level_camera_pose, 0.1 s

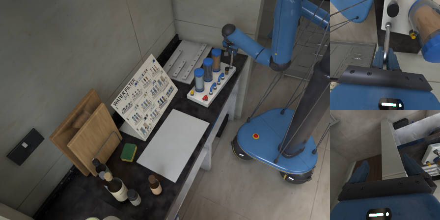R 551 1030 1349, -23 95 19, -62 0 -78, 94. L 284 1061 1227, 23 93 28, -80 2 60, 15. Base. Camera 1988, -11 79 61, 99 13 0
R638757587477595519438500422094 L571765557523593528420502560015 B500500500

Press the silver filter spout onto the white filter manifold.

R638758587 L571766557524593528421502561027
